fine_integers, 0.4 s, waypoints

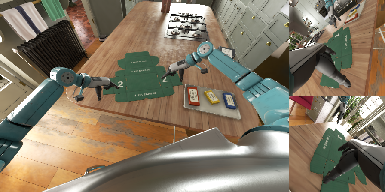R 478 -321 1013, 4 8 -100, 41 91 9, 72, tips 15 -12 123, 16 106 124, 6 44 75. L 492 57 1013, 3 -8 -100, -34 94 -9, 72, tips 15 12 123, 16 -106 124, 6 -44 75. Base. Head -18 55. Camera 102 -22 1474, 55 -18 -82, -31 -95 0
47840,-32122,101314,6502,30519,1406,7197,1517,-1225,12300,1562,10550,12381,616,4394,7465,49188,5706,101281,-5386,30779,-1352,7194,1517,1225,12301,1563,-10552,12381,619,-4387,7464,0,0,0,-3158,9588

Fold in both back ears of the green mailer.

47827,-32116,101279,6501,30523,1401,7195,1500,-1198,12309,1555,10561,12398,595,4368,7518,49157,5704,101273,-5387,30773,-1360,7193,1514,1196,12310,1554,-10564,12397,603,-4359,7515,10490,1012,-700,-3155,9588
